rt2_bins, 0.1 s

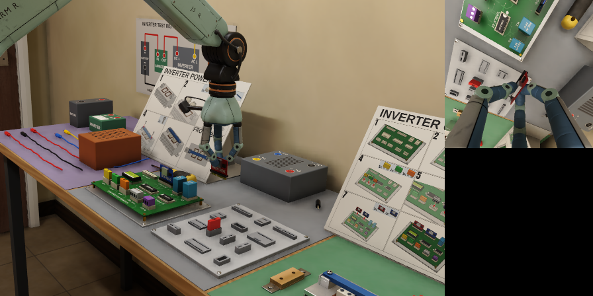R 575 7 125, 0 -1 -100, 100 -1 0, 2, tips 0 -11 146, 5 6 145, -6 6 144. Base. Camera -107 -766 451, 64 72 -28, 75 -65 5

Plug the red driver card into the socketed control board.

0 125 151 128 128 128 128 214 128 128 128 128 128 128 128 128 128 128 128 128
